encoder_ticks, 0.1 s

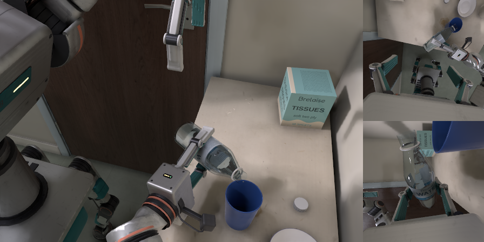R joints 82 31 -67 110 -105 21 -123, 621 106 113, 25 96 -9, 17 -13 -98, 60. L joints 160 27 -99 85 -100 133 -168, 561 159 327, 0 0 -100, 0 -100 0, 144. Torso joints 120. Camera 690 -308 629, -21 66 -72, 96 28 -1
2983,2398,1281,3298,855,2288,654,60,3874,2353,925,3016,914,3559,132,144,120

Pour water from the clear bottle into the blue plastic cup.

2962,2393,1298,3294,909,2273,653,56,3873,2353,925,3017,914,3559,133,144,121
